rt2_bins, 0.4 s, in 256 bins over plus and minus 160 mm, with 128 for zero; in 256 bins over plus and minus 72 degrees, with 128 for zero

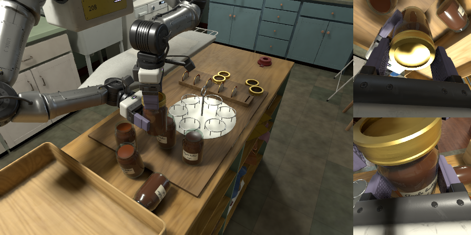R 463 -212 199, 99 -5 -16, -5 -100 0, 72. L 464 -212 274, 0 0 -100, 50 -87 0, 69. Base. Camera 837 -653 658, -43 65 -62, 83 56 0

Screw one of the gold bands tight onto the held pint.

0 128 128 128 128 128 128 92 128 128 125 128 128 128 102 128 128 128
